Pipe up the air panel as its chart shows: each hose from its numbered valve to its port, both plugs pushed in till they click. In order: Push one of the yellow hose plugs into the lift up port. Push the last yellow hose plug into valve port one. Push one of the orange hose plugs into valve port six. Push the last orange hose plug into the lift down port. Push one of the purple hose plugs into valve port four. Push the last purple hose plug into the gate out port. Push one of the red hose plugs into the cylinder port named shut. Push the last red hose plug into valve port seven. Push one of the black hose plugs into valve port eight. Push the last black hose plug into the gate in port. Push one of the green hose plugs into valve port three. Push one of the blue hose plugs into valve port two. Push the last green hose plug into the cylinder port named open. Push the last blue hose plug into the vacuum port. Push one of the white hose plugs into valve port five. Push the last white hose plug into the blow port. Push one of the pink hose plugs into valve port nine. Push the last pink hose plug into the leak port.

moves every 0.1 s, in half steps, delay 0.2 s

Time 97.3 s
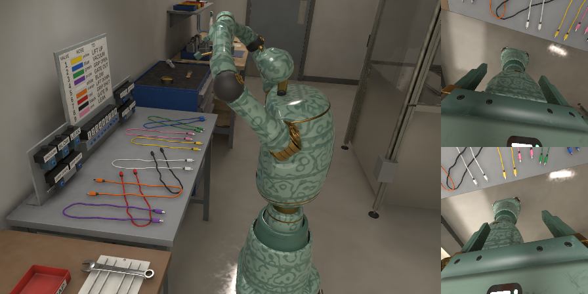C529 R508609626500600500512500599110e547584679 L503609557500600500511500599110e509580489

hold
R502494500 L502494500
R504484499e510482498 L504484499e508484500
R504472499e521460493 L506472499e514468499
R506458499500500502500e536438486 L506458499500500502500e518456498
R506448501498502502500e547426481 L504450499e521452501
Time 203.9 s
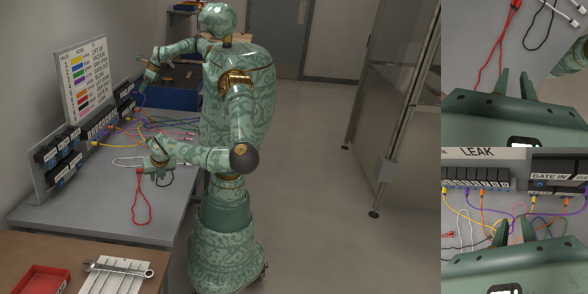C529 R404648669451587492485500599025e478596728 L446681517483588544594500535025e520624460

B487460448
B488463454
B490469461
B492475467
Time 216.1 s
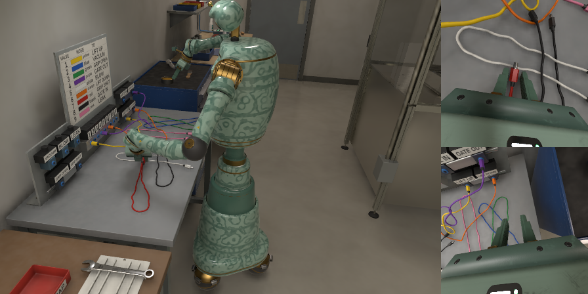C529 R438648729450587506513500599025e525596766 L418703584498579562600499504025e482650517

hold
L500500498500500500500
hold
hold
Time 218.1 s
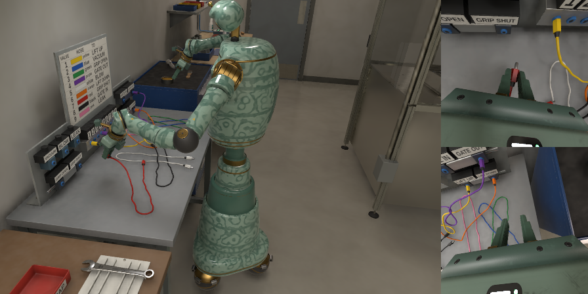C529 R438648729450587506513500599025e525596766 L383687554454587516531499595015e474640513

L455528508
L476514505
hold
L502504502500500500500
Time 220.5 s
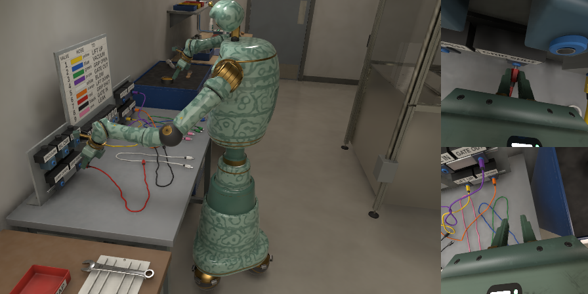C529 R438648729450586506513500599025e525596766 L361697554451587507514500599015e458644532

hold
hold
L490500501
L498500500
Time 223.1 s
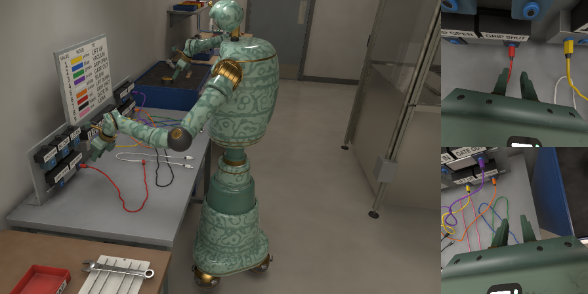C529 R437648729450587506513500599025e525596766 L378686554453587517535501594025e470641517

L609510576502584498500
L606518581504580499500e522508495
L594530572504566499500e519520506
L581538560504550499500
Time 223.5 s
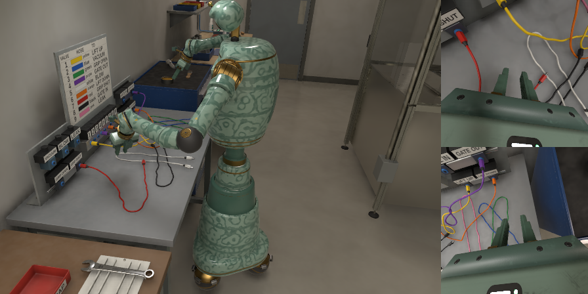C529 R438648730450587506513500599025e525596766 L398685565468588536576501565025e479637508

L554546539502528498500
L529548520502510498500
L511532507
hold
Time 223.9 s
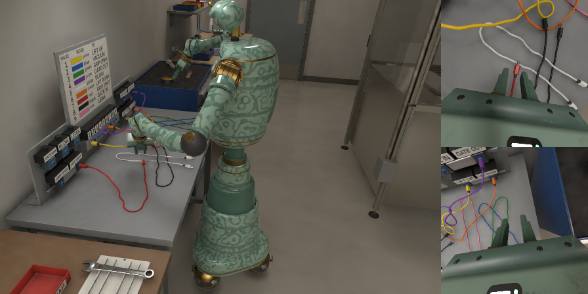C529 R438648730450587506513500599025e525596766 L417693580487587548597500526025e482641510

hold
hold
L499516508502502502500
L496532517506502503500
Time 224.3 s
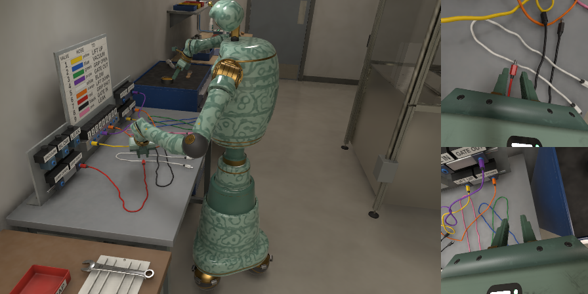C529 R438648730450587506513500599025e525596766 L419697581488586549597500525025e483643511

L496540515506502501500
L497538510504502501500
L501530506502502502500
L500522502
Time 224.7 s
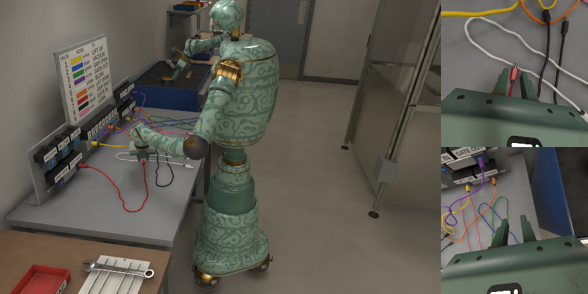C529 R438648730450587506513500599025e525596766 L418704583488585552597500523025e484647514

L500512500
hold
hold
L502500498500500500474
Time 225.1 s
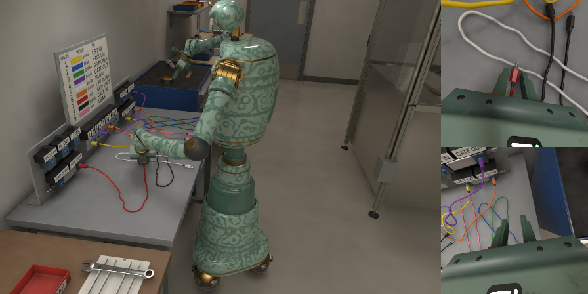C529 R438648729450587506513500599025e525596766 L418708584488584553597500523025e485649516

hold
hold
hold
hold
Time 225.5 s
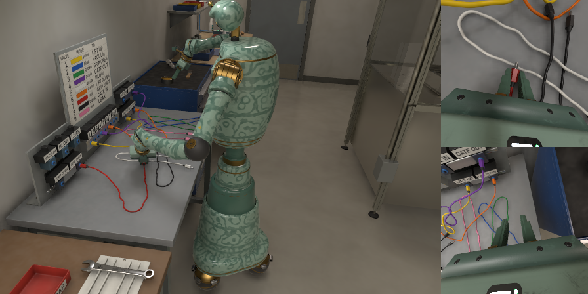C529 R438648730450587506513500599025e525596766 L418708584488584553597500523015e485649515

hold
L498476500
L498446500500498500500
L497416504500492500500
L495396511498484498500e485466478
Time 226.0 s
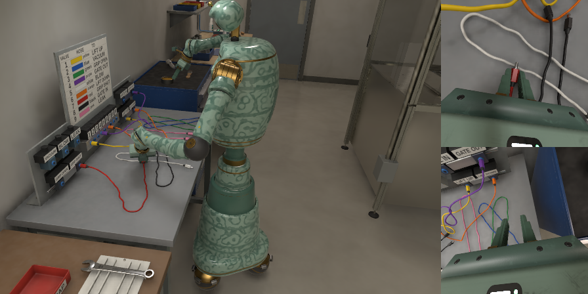C529 R437648729450587506513500599025e525596766 L418704584487584553597500523015e484649515

L492382517496472499500e476466485
L488376528496462499500
L482380545496456497500
L476390562497454496500
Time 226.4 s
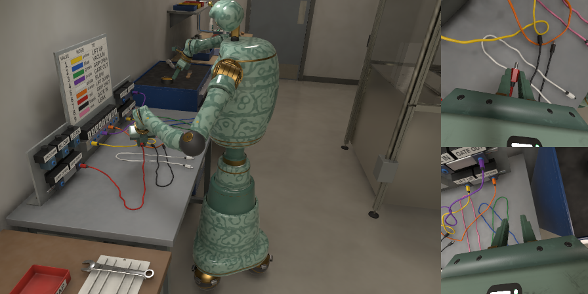C529 R438648729450587506513500599025e525596766 L417681586479585548592501538015e481641510

L467418585497450496500
L461448604498448498500
L459478616498446500500
L460504620500446500500e428520641
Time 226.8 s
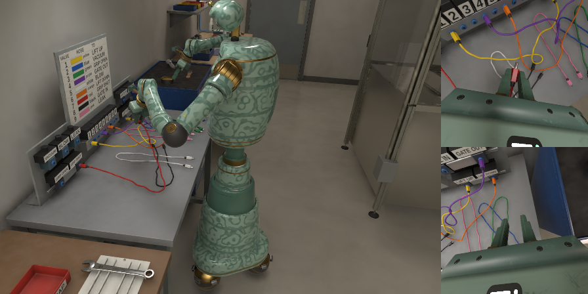C529 R438648729450587507513500599025e525596766 L411661601467587536573500568015e464638519

L461532614502448500500
L459556604502450502500
L446574576501454504500
L428582552503460504500
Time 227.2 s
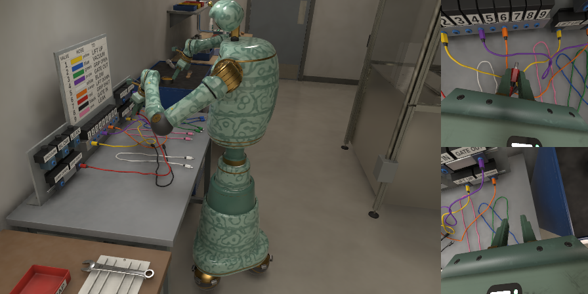C529 R437648730450587506513500599025e525596766 L402664626456588520542500591015e448641548

L421574527502470502500
L423560512502480502500
L438542504502490502500
L456526502502496502500
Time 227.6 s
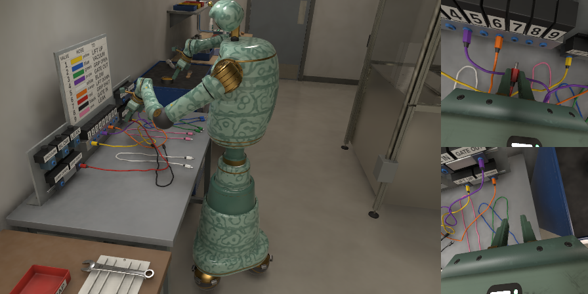C529 R437648730450587506513500599025e525596766 L386680637452587507516501599015e447644568

L478514499
hold
hold
L500502498
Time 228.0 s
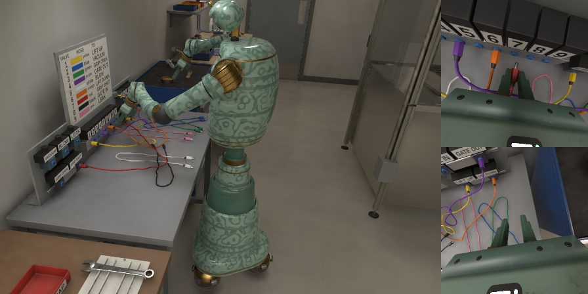C529 R437648730450587506513500599025e525596766 L378684638451587506513500599015e445641574

hold
hold
hold
L502500498
hold
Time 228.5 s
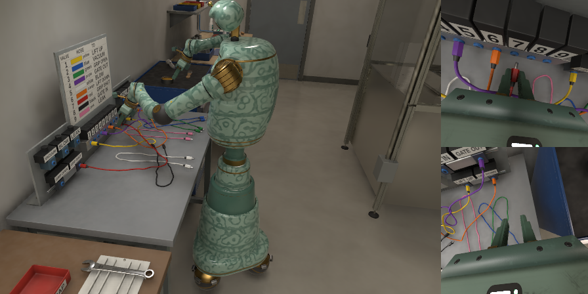C529 R437648730450587506513500599025e525596766 L378685637451587506513500599015e445641574

L500500498
L495500495
L491500491
L491502491
L491502493
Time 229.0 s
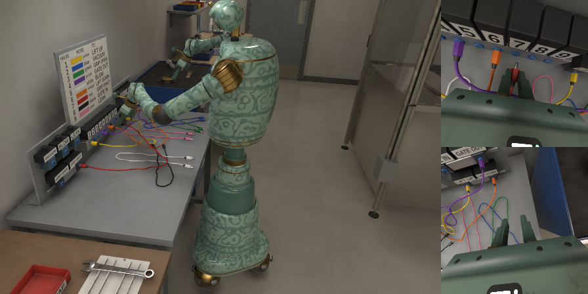C529 R438648730450587506513500599025e525596766 L377685637451587506513500599015e445641574

L492500497
L492498499
L492498501
L490498501
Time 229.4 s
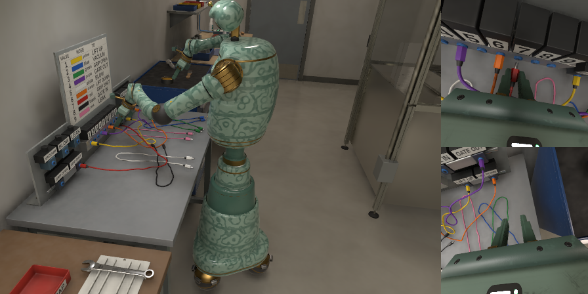C529 R437648730450587506513500599025e525596766 L375685635451587506513500599015e445641573

L488498502
L490498499
L492500499
hold
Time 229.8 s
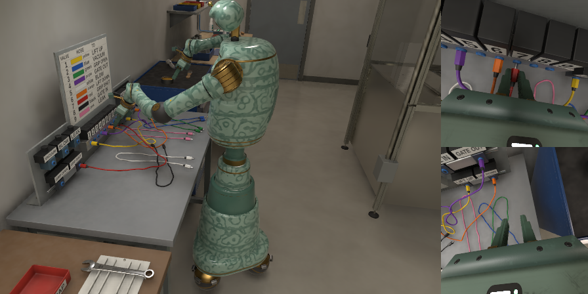C529 R438648730450587506513500599025e525596766 L374685636451587507513500599015e444640575

hold
L486500500
L478500501
L476500501
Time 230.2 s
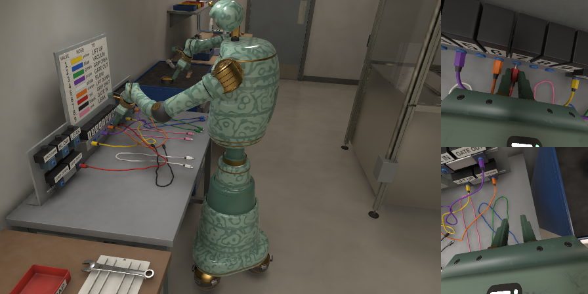C529 R438648730450587506513500599025e525596766 L373685636451587507513500599015e444639575

L472500502
L476500501
hold
L490500499
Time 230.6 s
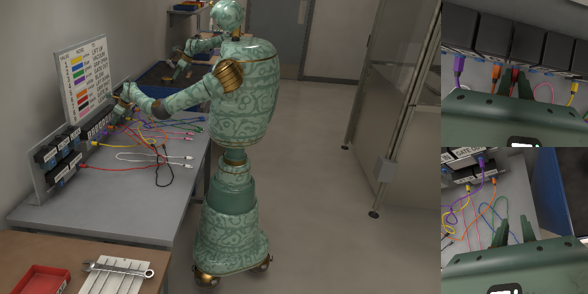C529 R438648729450586506513500599025e525596766 L371685636452588507513500599015e443637578

L498500498
L504500497
L508500497
L508500497
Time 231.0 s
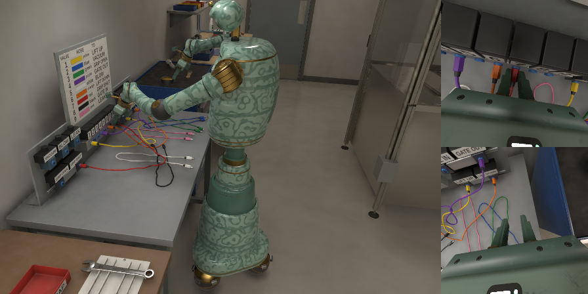C529 R438648730450587506513500599025e525596766 L371685636452587506513500599015e444638577

hold
hold
L508500497498500498510
hold
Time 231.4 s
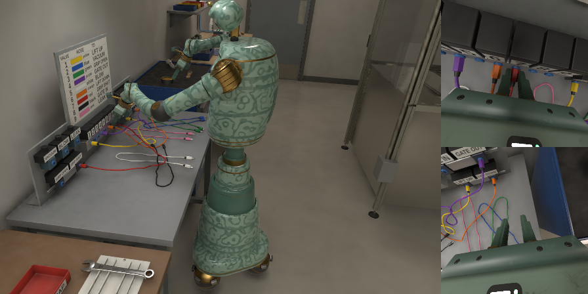C529 R437648730450587506513500599025e525596766 L371685636450586507513500599015e444639576

hold
hold
hold
hold
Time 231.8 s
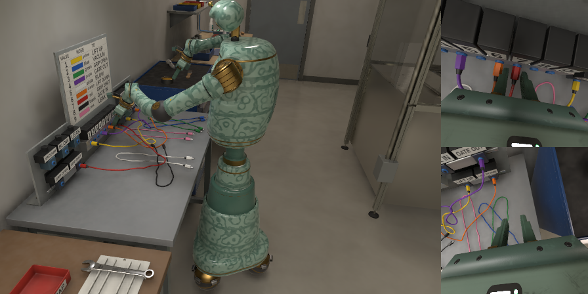C529 R438648729450587506513500599025e525596766 L372685636451587506513500599025e444639576

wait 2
L520476497e498500482
L542454496502502500500e499504466
L566446493499516496500
L587452488499532492500
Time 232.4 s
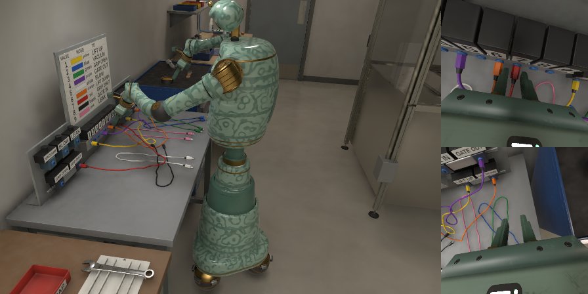C529 R438648730450587506513500599025e525596766 L372685636451587506513500599025e444639574

L607476482496554488500
L623504471494570485500
L626534463490578483500
L619554458488578485500
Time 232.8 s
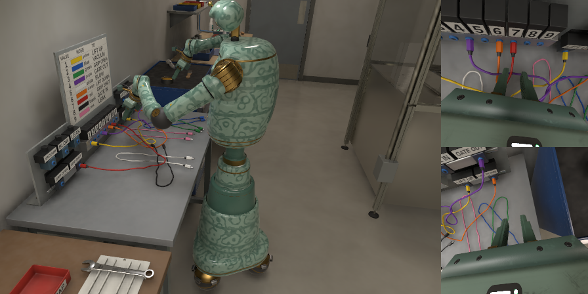C529 R438648730450587506513500599025e525596766 L391674633457589516536500593025e446642561

L602568462490568487500
L581574469493552491500
L552570479495530495500
L527560488
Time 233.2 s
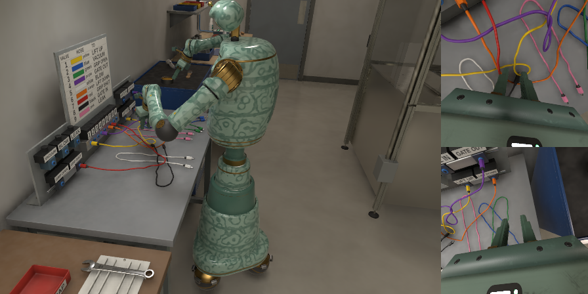C529 R438648729450587506513500599025e525596766 L415684625478594528579501561025e454647544

L511536494
hold
hold
hold
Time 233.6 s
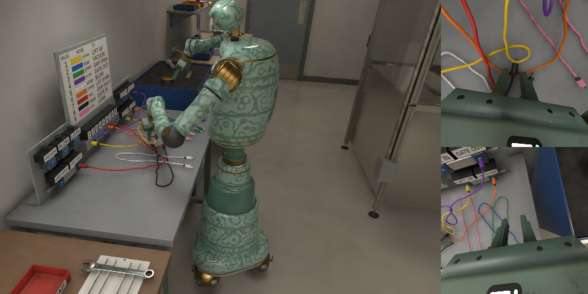C529 R438648730450587506513500599025e525596766 L422696623484595528586500550025e460651541

L500500500
L502502498500502500492
L510512485500506500500
L518524469502510500500
L517540474502512502500
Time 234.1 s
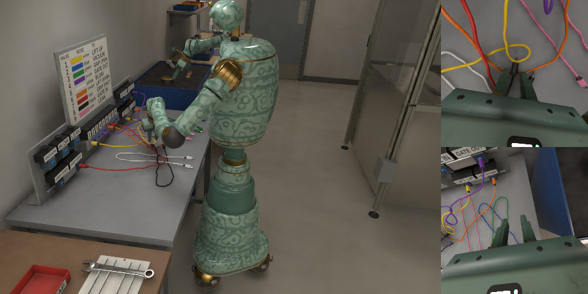C529 R437648730450587506513500599025e525596766 L423697622484595528587500549017e460651540

L510550485502512502500
L507546493500508500500
L504532497
L502516500
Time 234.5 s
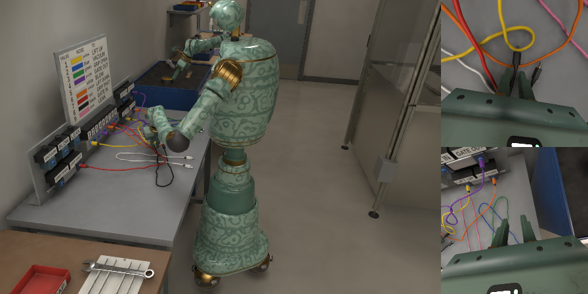C529 R438648729450587506513500599025e525596766 L426706617486594531591500542017e465652535

hold
L500508498500500500483
hold
hold
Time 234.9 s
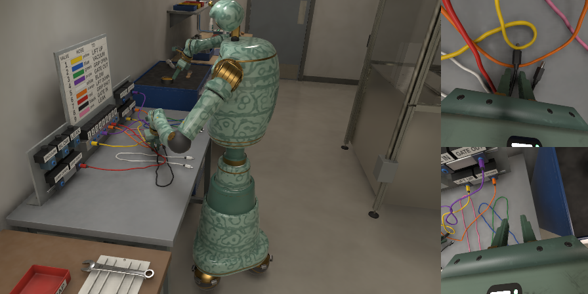C529 R438648730450587506513500599025e525596766 L426708617486594531591500541017e466653536

hold
hold
hold
L502496488
L509484477
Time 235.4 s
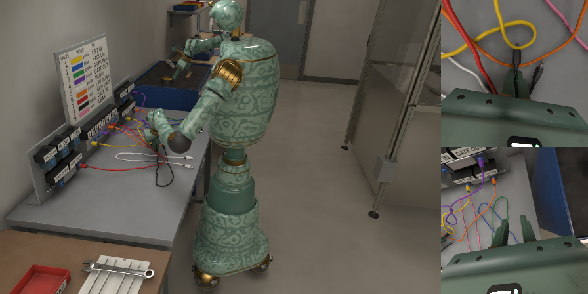C529 R438648730450587506513500599025e525596766 L426708617486594532591500541005e466653535

L516482468
L521490461
L522496465
L515498474500500500520
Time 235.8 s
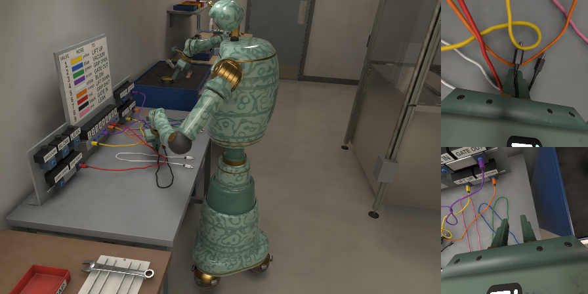C529 R437648730450587506513500599025e525596766 L428706613486594531591500542005e468652531

L508500485
hold
hold
L500496500
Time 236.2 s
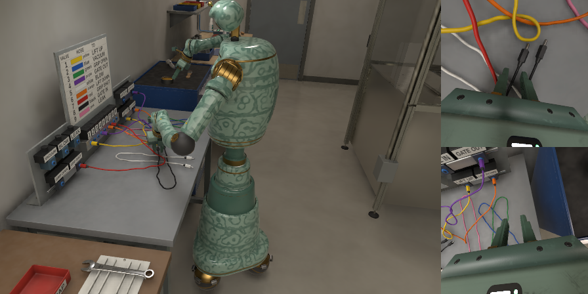C529 R437648730450587506513500599025e525596766 L431706607486594531591500541025e471650525

L499474504504500501500
L493452511511500505500
L485454526519500508500
L479468537526500511500
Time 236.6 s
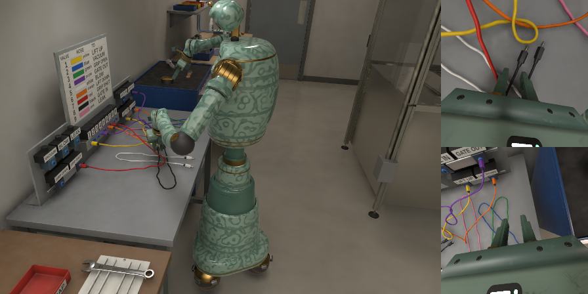C529 R437648730450587506513500599025e525596766 L431702608485593533591500542025e470649525

L484484528517500508500
hold
hold
hold
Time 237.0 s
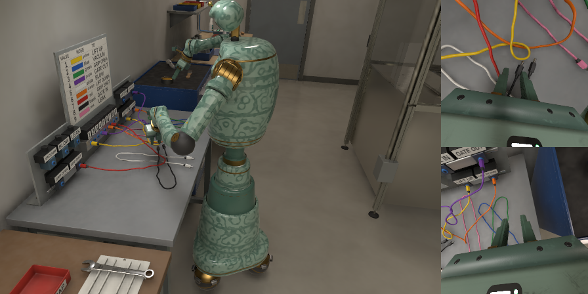C529 R438648730450587506513500599025e525596766 L427696614480587545591500542025e471649524

L506514511496514499500
L511530523492528497500
L509540523490530497500
L508540517490526497500
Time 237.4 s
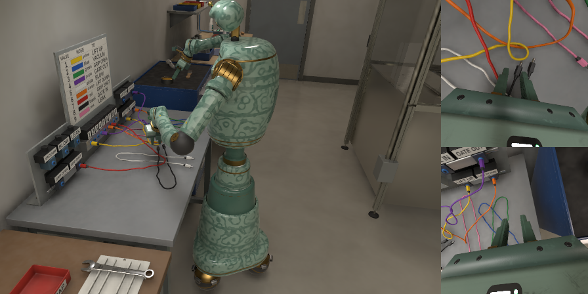C529 R438648729450587506513500599025e525596766 L428697615482588545592500538025e470649525

L505534509494516499500
L502524502
L502514500498500500500
hold
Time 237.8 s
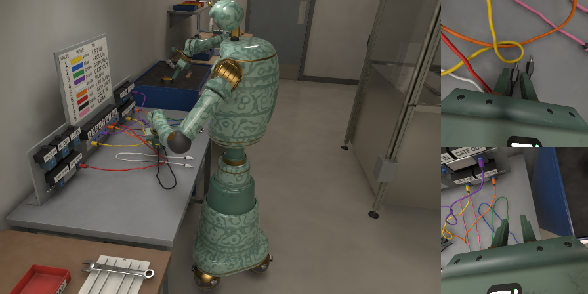C529 R437648730450587506513500599025e525596766 L429706619491591541598500520025e467651531

hold
hold
L500498498500500500475
hold
hold
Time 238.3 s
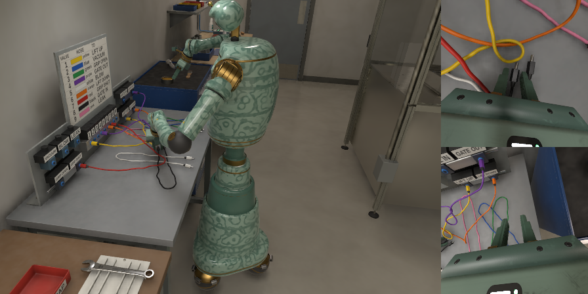C529 R437648730450587506513500599025e525596766 L429707619491591541598501520025e467652532

L502500500
hold
hold
L500500500
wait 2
L500472500
L498442502500498500500
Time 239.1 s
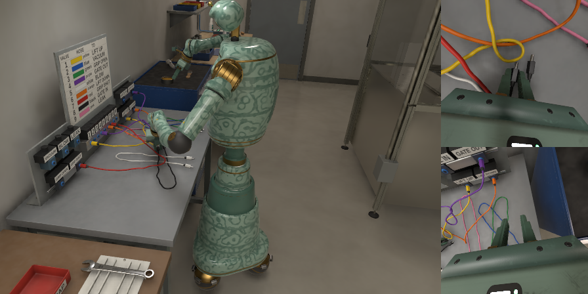C529 R438648730450587506513500599025e525596766 L429707618491591541598500520015e467652532

L493414505500488500500
L487396510500474498500
L476382519500456498500
L462378531500442500500
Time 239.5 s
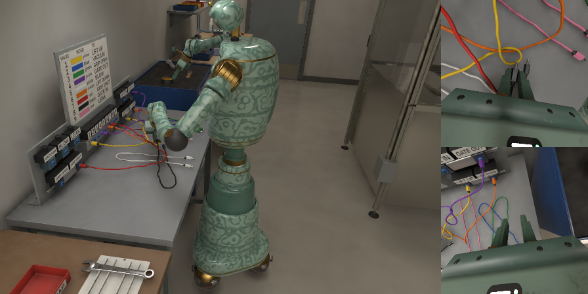C529 R438648729450587506513500599025e525596766 L428694619488591540596500527015e464648530

L444390550500432500500
L428414566502428502500
L416462578503428506500
L406508579505428507500
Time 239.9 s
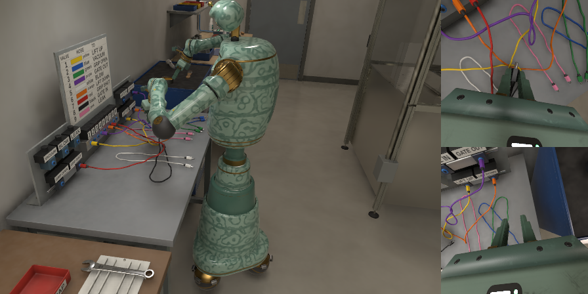C529 R438648729450587506513500599025e525596766 L421672625475591533580500560015e451640539

L400542566505432509500
L397558548506438511500
L403560527504452512500
L415552513503468510500
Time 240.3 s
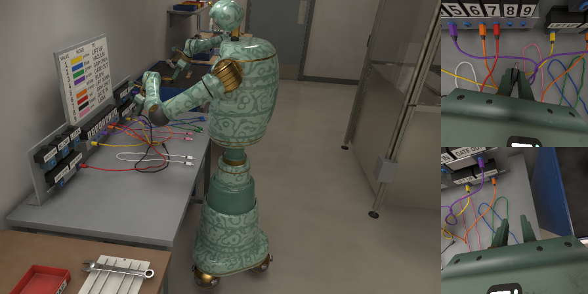C529 R438648730450587506513500599025e525596766 L398673642457589515533500594015e443638564

L434540507503484506500
L454526504
L476512501
hold
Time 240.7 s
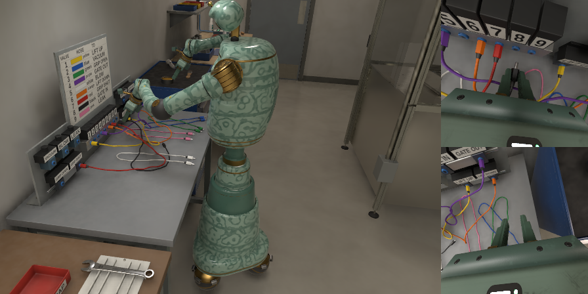C529 R437648730450587506513500599025e525596766 L381683646451587506512500599015e444638578

hold
hold
hold
hold
hold
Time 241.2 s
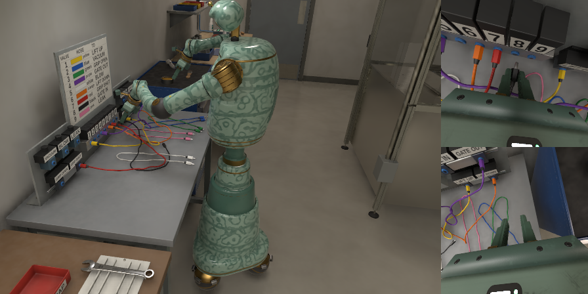C529 R437648730450587506513500599025e525596766 L379684646451587507513499599015e443637580

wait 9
L496500497
L491502493
L489502493
L489502493
L491500495
